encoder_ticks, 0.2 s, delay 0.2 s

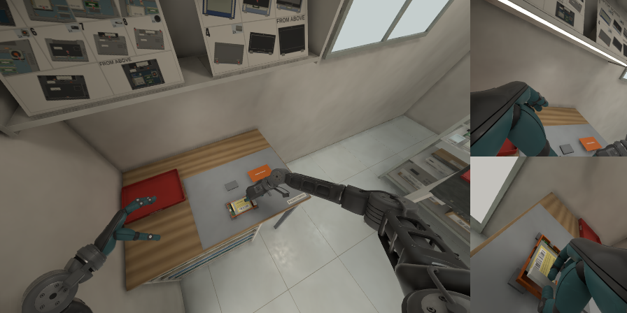R joints 33 53 -63 83 104 -45 -89, 486 -247 35, 18 5 -98, 3 100 6, 4, tips 18 33 106, 19 59 108, 7 45 64, -10 42 57. L joints -1 4 10 129 58 -80 21, 458 136 340, 0 -84 -54, -99 8 -13, 96, tips 15 12 123, 21 -106 124, 4 -106 125, -13 -107 122. Torso joints 478. Base. Camera 228 -31 834, 55 -25 -80, -42 -91 0
2426,2650,1335,2996,3227,1541,1039,4,18,33,106,19,59,108,7,45,64,-10,42,57,2034,2091,2166,3513,2708,1139,2282,96,15,12,123,21,-106,124,4,-106,125,-13,-107,122,478,0,0,2048

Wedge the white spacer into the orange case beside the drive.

2427,2635,1334,2978,3229,1528,1016,1,19,36,104,19,54,106,7,45,64,-10,41,58,2034,2091,2167,3513,2709,1138,2282,96,15,12,123,21,-106,124,4,-106,125,-13,-107,122,478,0,0,2048
